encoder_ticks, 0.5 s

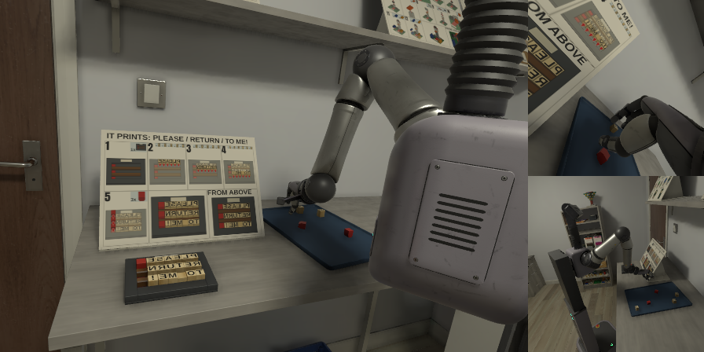R joints 141 33 -11 136 25 75 -16, 416 -371 90, 32 -37 -87, 56 -67 49, 16, tips 12 20 104, 13 59 105, 6 37 62, -8 33 55. Torso joints 821. Base. Camera 74 439 379, 46 -86 -23, -86 -49 10
3654,2427,1925,3591,2328,2905,1867,16,12,20,104,13,59,105,6,37,62,-8,33,55,821,0,0,2048

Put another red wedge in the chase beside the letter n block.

3830,2519,1630,3510,2135,2659,2131,18,12,18,104,13,61,105,6,37,62,-8,34,55,821,0,0,2048
